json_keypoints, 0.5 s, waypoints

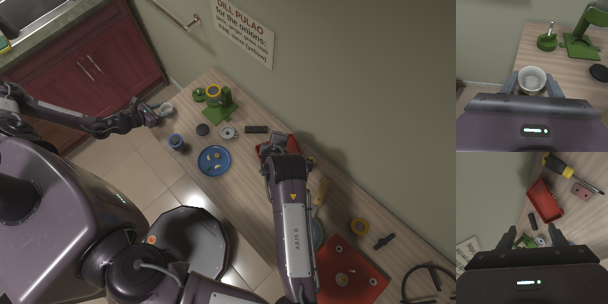R 537 -219 198, 50 28 -82, -77 -29 -57, 68. L 474 299 30, 86 -12 -50, -14 -99 0, 56. Base. Camera 237 -373 952, 24 32 -92, 62 -78 -11
{"right": {"points": [476.9, -252.3, 296.5, 571.0, -206.5, 223.3, 503.7, -231.8, 173.3]}, "left": {"points": [370.7, 312.9, 90.2, 468.4, 261.2, 29.9, 478.7, 336.6, 30.0]}, "base": [0.0, 0.0, 0.000]}

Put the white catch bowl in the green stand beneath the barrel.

{"right": {"points": [471.2, -271.5, 298.8, 565.9, -226.7, 225.7, 500.9, -256.8, 175.4]}, "left": {"points": [370.8, 312.8, 90.3, 468.8, 263.6, 30.1, 478.5, 334.1, 30.2]}, "base": [0.0, 0.1, 0.000]}
